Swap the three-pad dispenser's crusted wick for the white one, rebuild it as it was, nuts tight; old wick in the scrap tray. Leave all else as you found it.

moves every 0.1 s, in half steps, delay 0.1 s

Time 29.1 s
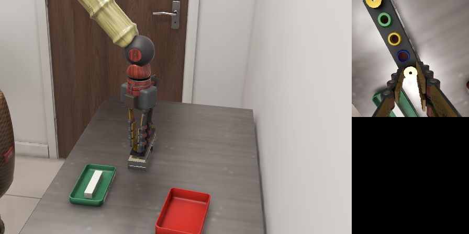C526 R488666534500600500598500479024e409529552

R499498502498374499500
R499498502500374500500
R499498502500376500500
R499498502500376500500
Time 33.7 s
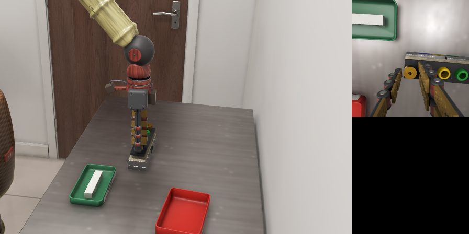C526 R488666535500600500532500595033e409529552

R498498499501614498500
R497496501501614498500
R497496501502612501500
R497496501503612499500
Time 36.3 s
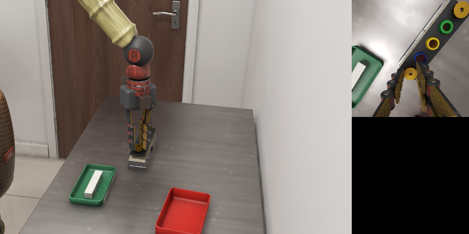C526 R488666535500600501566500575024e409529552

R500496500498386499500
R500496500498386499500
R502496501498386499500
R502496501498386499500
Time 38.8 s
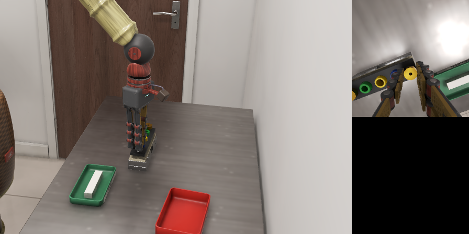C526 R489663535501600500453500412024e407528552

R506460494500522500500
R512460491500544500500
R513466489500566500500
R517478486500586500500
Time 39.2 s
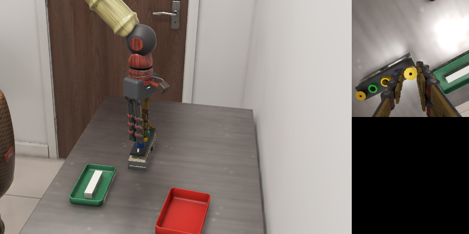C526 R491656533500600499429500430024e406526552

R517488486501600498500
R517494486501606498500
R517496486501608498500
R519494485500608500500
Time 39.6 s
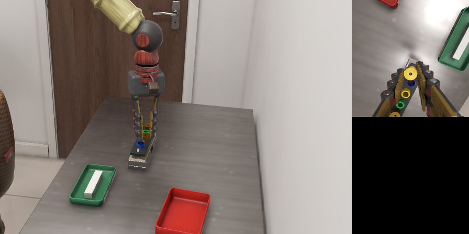C526 R495655530500600499400500497024e408528551

R519496485500610500500
R519498485501610498500
R518500484501608498500
R517502486501608498500
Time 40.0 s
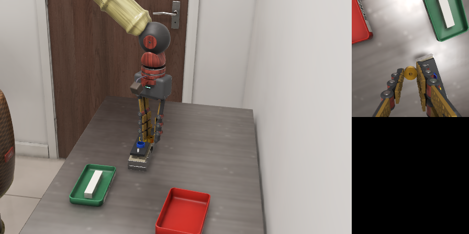C526 R499655527500600500421500562024e412531549

R516510488501604498500
R516522488501592498500
R513538489500578500500
R510558490500556500500
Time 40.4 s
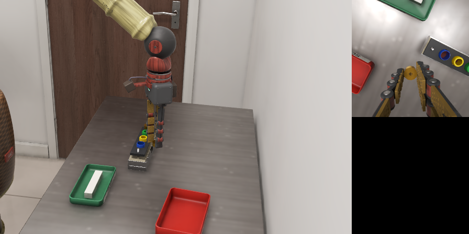C526 R503659524500600500480500598024e416535547

R508572493501534498500
R505578496501516498500
R501570498
R497554501
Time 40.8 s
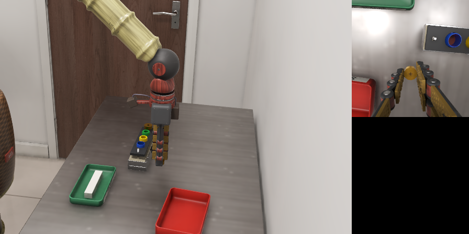C526 R505675523499600501502499600024e422544545

R497534501
R497514501
R497504501
R497500501
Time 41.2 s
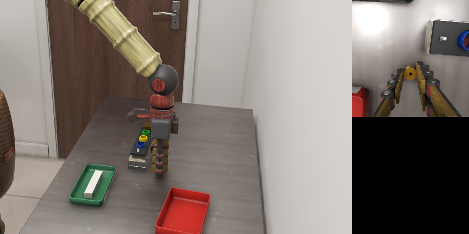C526 R504682523500600500502500600024e423547544

hold
hold
R497496501500500500512
hold
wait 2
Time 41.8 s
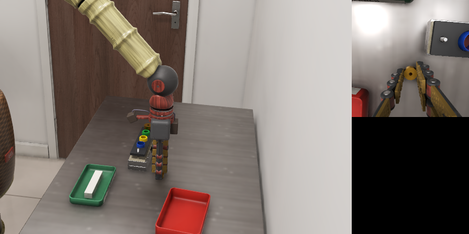C526 R504682523500600500502500600025e424547544

hold
hold
hold
hold
R499486502
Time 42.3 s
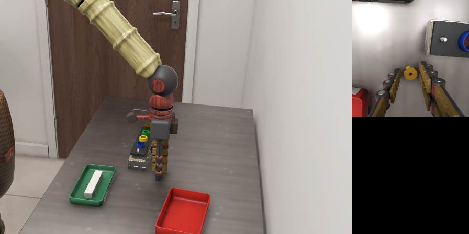C526 R504682523500600500502500600036e424547544

R499470502
R498446504500502500500
R495428509500508500500
R492420519500520500500
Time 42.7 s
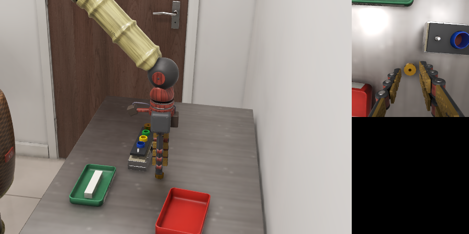C526 R504671524500600500506500600036e420542546

R490424527500534500500
R490442535500556500500
R489462542500578500500
R487482550502594501500
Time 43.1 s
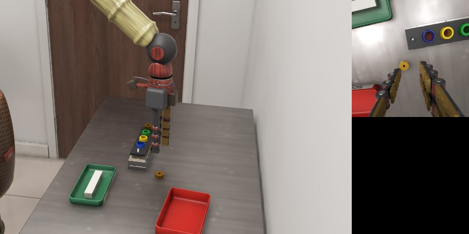C526 R503661531500600500542500591036e415534550

R485490553502604501500
R485496558502608501500
R483496561500610500500
R482498563500610500500
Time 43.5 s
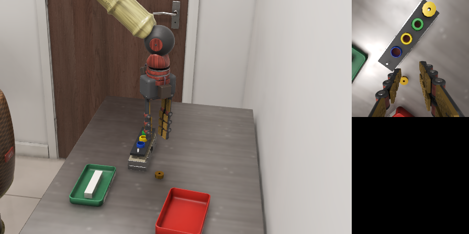C526 R500660544500600499596500527036e413531556

R483498561501610498500
R483500561503610499500
R483498561503610499500
R481498560503608499500
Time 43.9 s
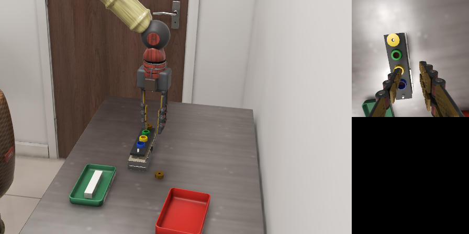C526 R497660556500600500591500459036e411529562

R484498559501606498500
R485496553500598500500
R486498547502586501500
R489498533503562499500
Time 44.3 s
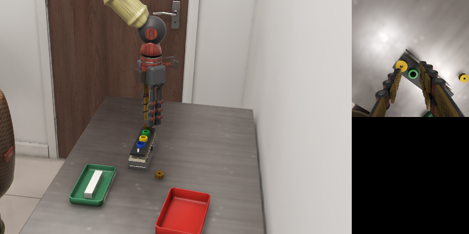C526 R494661569500600500538500407036e409528568

R492498519503538499500
R496496507500518500500
R497496501500506500500
hold
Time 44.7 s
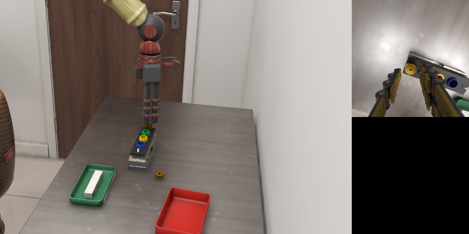C526 R493661570500600500526500403036e409527569

hold
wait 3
R497496496
hold
hold
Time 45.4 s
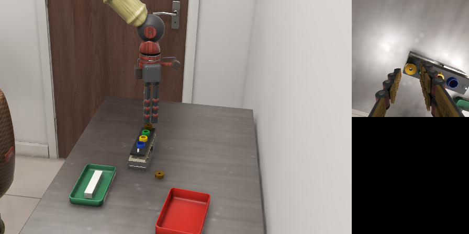C526 R493661570500600500526500404036e409527569

hold
R498502499
R498508499
R496516498
R497520496
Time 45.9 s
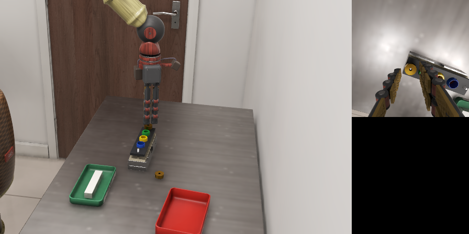C526 R493662570500600500526500404036e410528569

R497518496
R496514498
hold
hold
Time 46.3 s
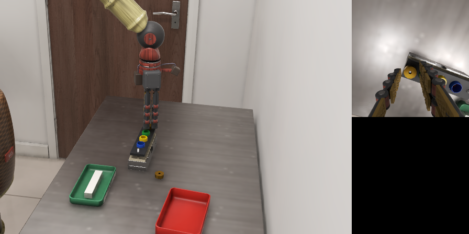C526 R493666570500600500526500404036e411530569

Re521498500
R496498498500500500483
hold
R499496497
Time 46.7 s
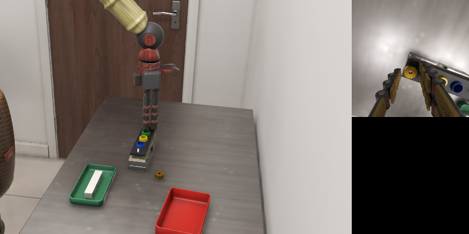C526 R493666570500600500526500404036e412529569

hold
hold
hold
hold
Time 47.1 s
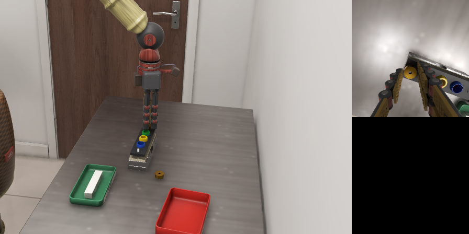C526 R493666570500600500526500404025e411529569

hold
R498498499500500500493
R498498499500500500504
hold
hold
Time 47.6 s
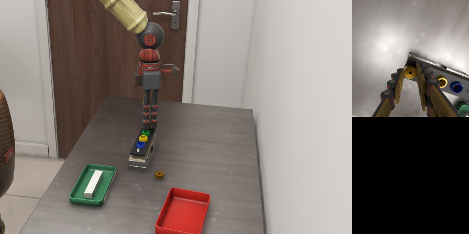C526 R493666570500600500526500404024e412529569

hold
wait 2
R498496499500452500500
R496496498500402500500
R496496498500378500500
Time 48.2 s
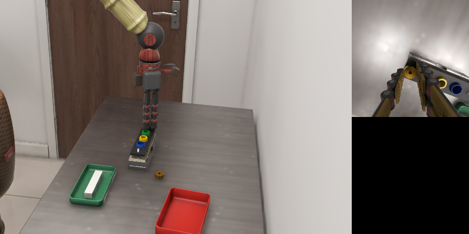C526 R493666570500600500557500418024e412529569

R496496498500378500500
R496496498500378500500
R496496498499378502500
R496496498499376502500
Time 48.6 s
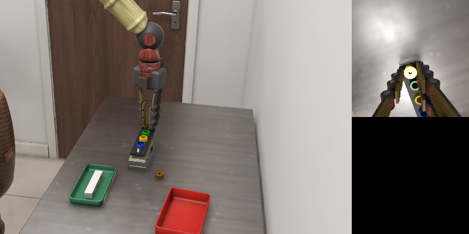C526 R493666570500600500598500481024e411529569

R496496498499376502500
R497496496500378500500
R497496496499378502500
R499496497499376502500
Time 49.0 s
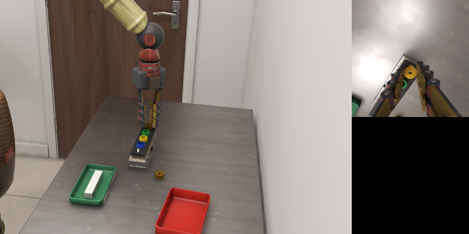C526 R493666570500600500577500564024e411529569

R499496497499376502500
R499496497500378500500
R499496497498378499500
R499496497498376499500
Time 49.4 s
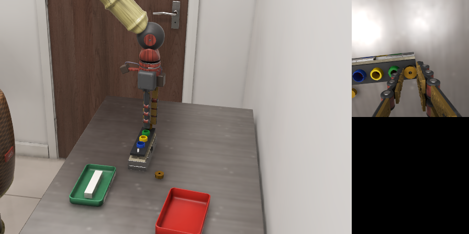C526 R493666570500600500499500600024e411529569

R499496497498376499500
R499496497498378499500
R499496497498378499500
R499496497498376499500
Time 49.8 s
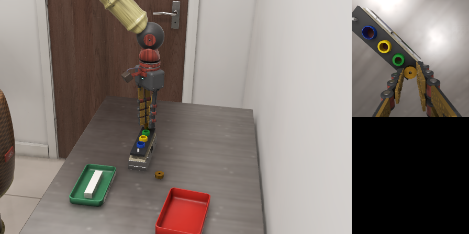C526 R493666570500600500422500562024e411529569

R498496499498376499500
R498496499498378499500
R498496499498378499500
R498496499500376500500
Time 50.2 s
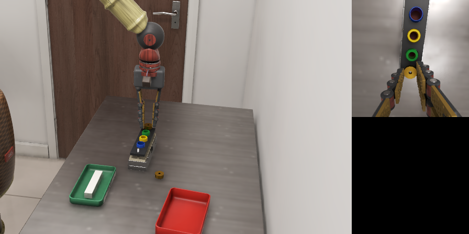C526 R493666570500600500402500479024e411529569

R498498499500376500500
R498498499500378500500
R498498499498386499510
R498498499498426499509
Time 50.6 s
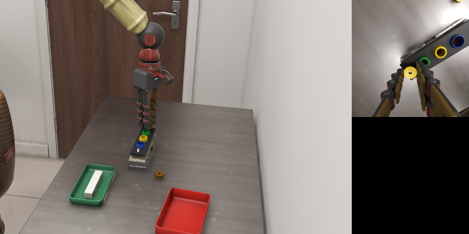C526 R493666570500600500463500407024e411529569

R498498499500470500500
Re513498500
hold
hold
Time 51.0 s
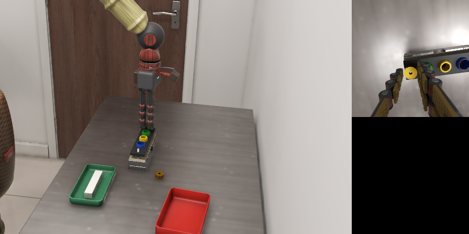C526 R493666570500600500476500403033e412529569

hold
hold
hold
hold
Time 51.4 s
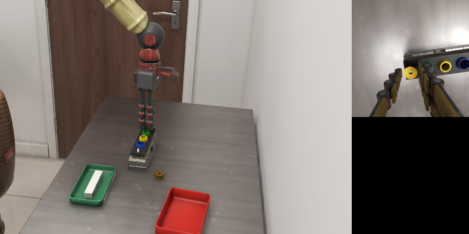C526 R493666570500600500476500403033e412529569

R498496499500550500500
R498496499500598500500
R496496498501620498500
R497496496501622498500
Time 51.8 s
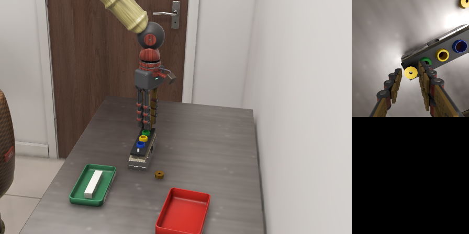C526 R493666570500600500421500439033e412529569

R497496496500624500500
R499498497502624501500
R498498499500622500500
R496498498500622500500
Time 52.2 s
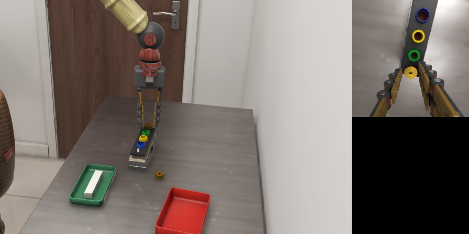C526 R493666570500600500403500523033e412529569

R496496498501622498500
R496496498501624498500
R496496498500624500500
R498498499502622501500
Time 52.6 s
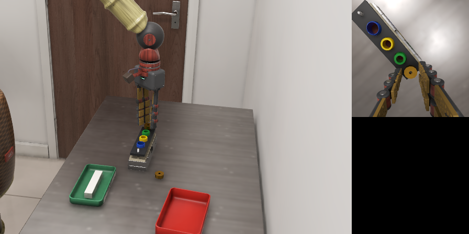C526 R493666570500600499457500590033e412529569

R499498497503622499500
R497496496501622498500
R496496498500622500500
R497496501500624500500
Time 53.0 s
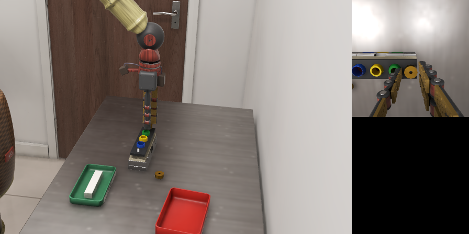C526 R493666570500600500542500591033e411529569

R498496499500624500500
R498496499501622498500
R496496498501622498500
R496496498503622499500
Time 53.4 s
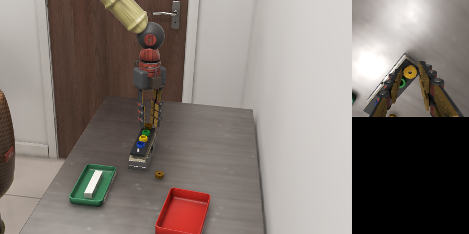C526 R493666570500600500597500524033e411529569

R498496499503622499500
R498496499500622500500
R498496499500624500500
R498496499501624498500
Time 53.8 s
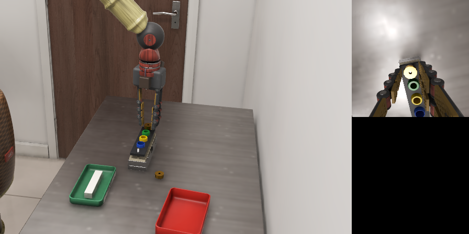C526 R493666570500600500586500449033e411529569

R498498499501622498500
R496496498500614500487
R498496499500574500500
R499496497
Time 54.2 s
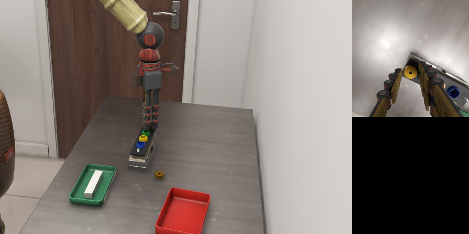C526 R493666570500600500527500404032e411529569

hold
hold
hold
hold
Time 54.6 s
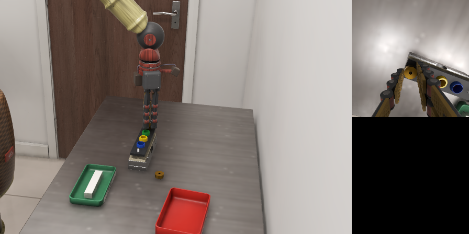C526 R493666570500600500527500404025e411529569

hold
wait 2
R496496498500452500500
R496496498500402500500
R497496496500378500500
